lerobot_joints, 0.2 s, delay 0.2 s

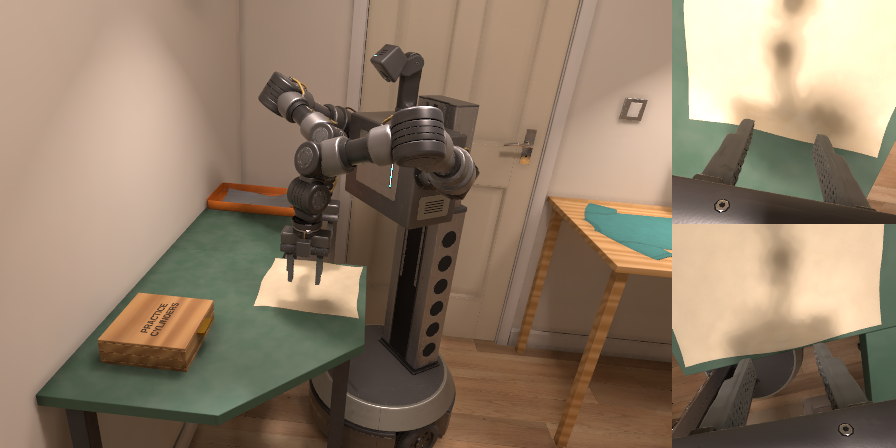R joints 116 -15 -103 101 -66 21 153, 379 96 75, 0 0 -100, 81 -58 0, 54. L joints 122 32 -126 112 -63 18 -139, 497 258 75, 0 0 -100, -81 58 0, 54. Torso joints 600. Base. Camera 950 1123 642, -48 -78 -40, -87 49 7
{"right_j1.pos": 115.8, "right_j2.pos": -14.8, "right_j3.pos": -103.2, "right_j4.pos": 100.7, "right_j5.pos": -65.7, "right_j6.pos": 21.0, "right_j7.pos": 152.9, "right_grip.pos": 49, "left_j1.pos": 122.0, "left_j2.pos": 31.8, "left_j3.pos": -126.4, "left_j4.pos": 112.3, "left_j5.pos": -63.0, "left_j6.pos": 18.2, "left_j7.pos": -139.5, "left_grip.pos": 49, "t1.pos": 599.8, "forward.pos": 0.0, "left.pos": 0.0, "turn_left.pos": 0.0}

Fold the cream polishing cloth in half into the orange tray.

{"right_j1.pos": 110.6, "right_j2.pos": -17.8, "right_j3.pos": -107.0, "right_j4.pos": 98.6, "right_j5.pos": -63.9, "right_j6.pos": 16.0, "right_j7.pos": 152.5, "right_grip.pos": 49, "left_j1.pos": 115.0, "left_j2.pos": 34.5, "left_j3.pos": -125.2, "left_j4.pos": 112.3, "left_j5.pos": -63.6, "left_j6.pos": 11.5, "left_j7.pos": -140.8, "left_grip.pos": 49, "t1.pos": 598.6, "forward.pos": 0.0, "left.pos": 0.0, "turn_left.pos": 0.0}
